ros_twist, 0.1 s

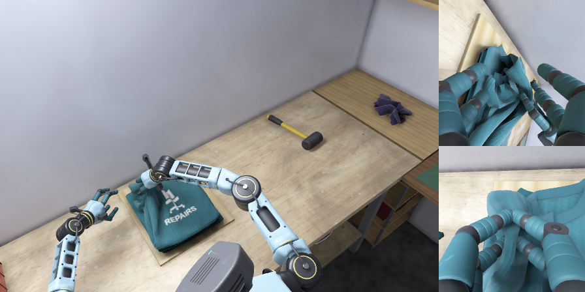R 732 -51 1020, 57 26 -78, 14 -96 -22, 0, tips 19 -4 131, 19 5 132, -19 9 130, -19 -8 130. L 732 90 1025, 55 -71 -44, 27 -34 90, 56, tips 18 36 131, 19 -36 131, -19 -36 131, -19 37 131. Base. Camera -152 128 2049, 61 -37 -71, -56 -83 -5

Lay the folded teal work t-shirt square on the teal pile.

right_twist: {linear: {x: -0.014, y: -0.041, z: 0.026}, angular: {x: 0.11, y: 0.11, z: 0.09}}
right_gripper: {position: 0.000}
right_thumb: {thumb_x: 0.000, thumb_y: 0.000, thumb_z: 0.000}
right_index: {index_x: 0.000, index_y: 0.000, index_z: 0.000}
right_middle: {middle_x: 0.000, middle_y: 0.000, middle_z: 0.000}
right_ring: {ring_x: 0.000, ring_y: 0.000, ring_z: 0.000}
left_twist: {linear: {x: 0.000, y: 0.000, z: 0.000}, angular: {x: 0.00, y: 0.00, z: 0.00}}
left_gripper: {position: 0.057}
left_thumb: {thumb_x: 0.000, thumb_y: 0.000, thumb_z: 0.000}
left_index: {index_x: 0.000, index_y: 0.000, index_z: 0.000}
left_middle: {middle_x: 0.000, middle_y: 0.000, middle_z: 0.000}
left_ring: {ring_x: 0.000, ring_y: 0.000, ring_z: 0.000}
cmd_vel: {linear: {x: 0.000, y: 0.000}, angular: {z: 0.00}}
